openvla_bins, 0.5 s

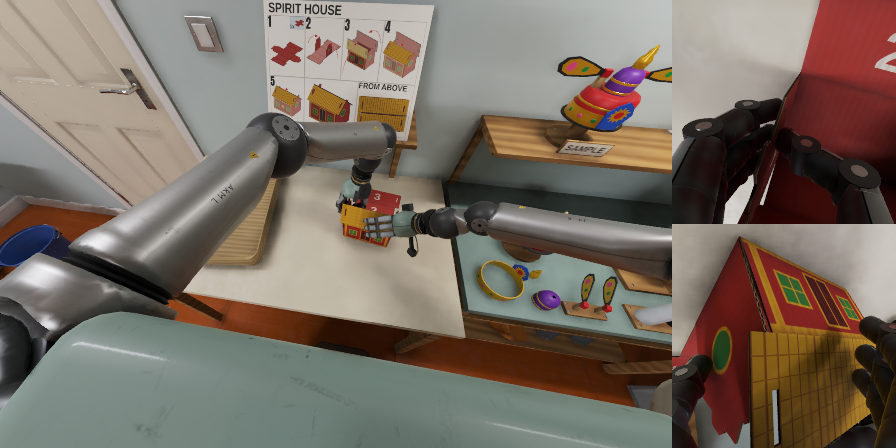R 159 1 749, -47 1 88, -87 18 -46, 112, tips 0 -66 145, 23 64 147, 0 63 146, -23 63 146. L 51 -55 803, -15 54 83, 97 22 3, 0, tips 0 1 140, 23 -8 146, 0 -11 148, -23 -16 145. Base. Camera 703, 0 -57 -82

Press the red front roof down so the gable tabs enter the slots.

128 128 128 128 128 128 218 128 128 128 128 128 128 128 128 128 128 128 129 131 129 128 128 128 128 1 128 128 128 128 128 128 128 128 128 128 128 128 128 128 128
